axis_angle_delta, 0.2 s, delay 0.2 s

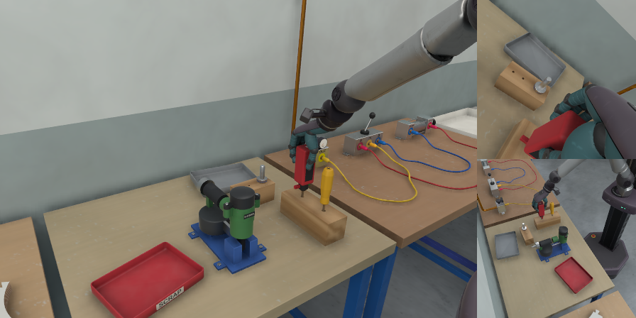R 556 -329 1034, 0 0 -100, 90 -43 -1, 36, tips 16 22 124, 21 73 126, 4 72 125, -12 71 122, -27 68 109. Camera 234 522 1455, 48 -77 -42, -84 -53 2

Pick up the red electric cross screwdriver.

position: 0.1 0.0 6.1; gripper: 2.1; thumb: -0.1 3.4 -1.2; index: -0.1 -2.2 -0.6; middle: 0.1 -1.1 -0.3; ring: 0.0 -0.6 -0.2; little: 0.0 0.0 0.0
